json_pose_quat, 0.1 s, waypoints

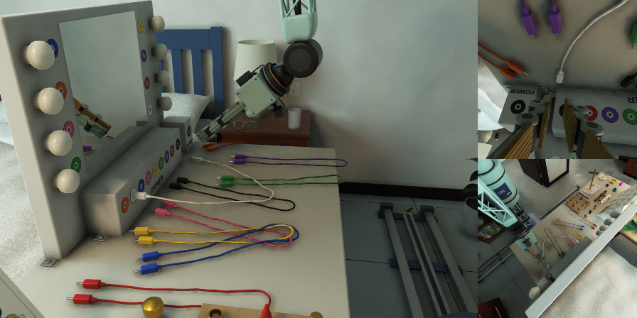R 861 -147 95, 76 -11 -64, 14 99 0, 21. Camera 585 869 479, 17 -90 -41, -98 -17 -2
{"arm": {"position": [0.861, -0.147, 0.095], "rotation": [0.422, 0.063, 0.904, -0.030], "gripper": 0.021}}

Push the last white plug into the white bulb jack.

{"arm": {"position": [0.877, -0.148, 0.066], "rotation": [0.423, 0.060, 0.904, -0.029]}}
